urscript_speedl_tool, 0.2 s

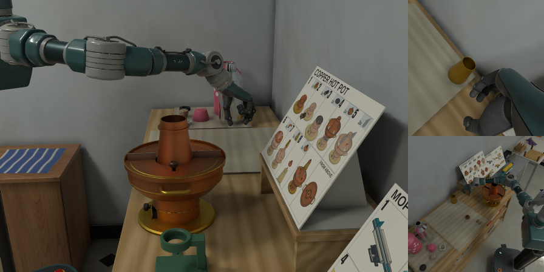R 102 422 1301, 1 100 0, 93 -1 37, 33, tips 15 23 125, 24 71 125, 7 71 125, -10 40 66, -21 40 59. Base. Camera 623, 0 34 94, 100 1 0

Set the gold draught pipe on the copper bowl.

speedl(in_tool([-0.001, -0.006, -0.003, 0.00, 0.00, 0.00]), a=5)
rq_move(169)
set_thumb([0.000, 0.000, 0.000])
set_index([0.000, 0.000, 0.000])
set_middle([0.000, 0.000, 0.000])
set_ring([0.000, 0.000, 0.000])
set_little([0.000, 0.000, 0.000])
set_base([0.039, 0.009, -0.04])
